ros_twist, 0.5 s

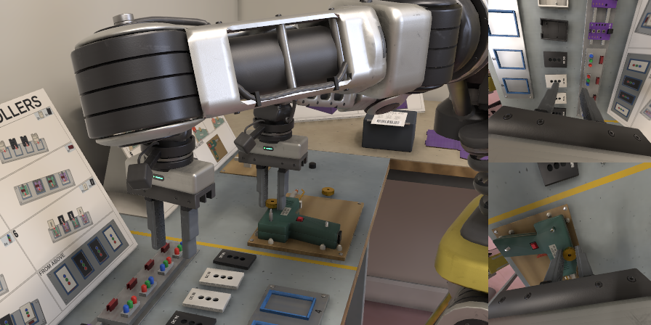R 351 4 52, 0 1 -100, 98 22 0, 23. L 329 286 101, 0 0 -100, 100 10 0, 41. Base. Camera -163 810 495, 54 -76 -36, -82 -58 -1

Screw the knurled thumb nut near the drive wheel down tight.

right_twist: {linear: {x: 0.000, y: 0.000, z: 0.001}, angular: {x: 0.00, y: 0.00, z: 0.23}}
right_gripper: {position: 0.038}
left_twist: {linear: {x: 0.000, y: 0.000, z: 0.000}, angular: {x: 0.00, y: 0.00, z: 0.00}}
left_gripper: {position: 0.041}
cmd_vel: {linear: {x: 0.000, y: 0.000}, angular: {z: 0.000}}
